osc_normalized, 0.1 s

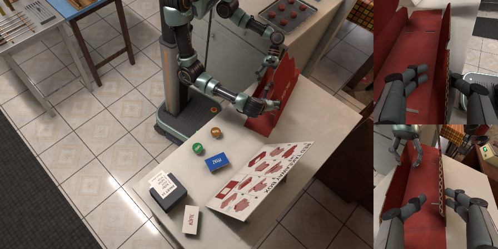R 526 -112 951, 18 76 -62, 93 6 35, 35, tips 0 -27 145, 12 25 146, -12 26 147. L 435 54 863, 21 -69 -69, -98 -16 -15, 32, tips 0 25 145, 12 -24 146, -12 -24 147. Base. Camera 587 -954 2024, -27 41 -87, 83 56 1

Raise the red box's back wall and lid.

[-0.043, -0.015, -0.026, -0.060, -0.056, 0.110, 0.46, 0.000, 0.000, 0.000, 0.000, 0.006, 0.006, 0.000, 0.000, 0.000, 0.000, 0.000, 0.000, 0.000, 0.000, 0.000, 0.41, 0.000, 0.000, 0.000, 0.000, 0.000, 0.000, 0.000, 0.000, 0.000, 0.000, 0.000, 0.000]
